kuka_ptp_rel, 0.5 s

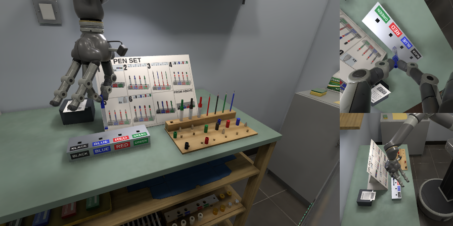R joints 29 61 55 80 -70 78 -109, 695 53 188, -4 5 -100, -49 87 6, 2, tips 0 -15 176, 30 124 158, 0 10 177, -30 124 158. Torso joints 868. Camera 169 194 389, 69 -56 -46, -62 -79 3

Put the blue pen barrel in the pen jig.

PTP_REL {A1 -2.55, A2 1.51, A3 -0.54, A4 -1.73, A5 -0.56, A6 -0.16, A7 1.36}
GRIP(0.0)
SET_torso({t1 0.8})
